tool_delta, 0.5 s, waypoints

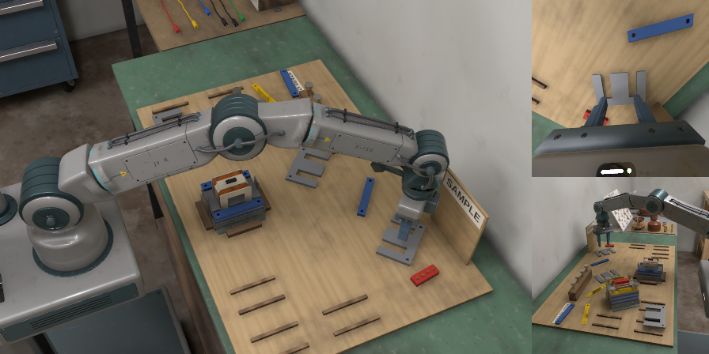R 295 1067 790, 0 100 0, 44 0 90, 47. Base. Camera 1138, 0 76 66, 100 1 0

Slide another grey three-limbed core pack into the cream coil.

R499499545500500501500 B500500500
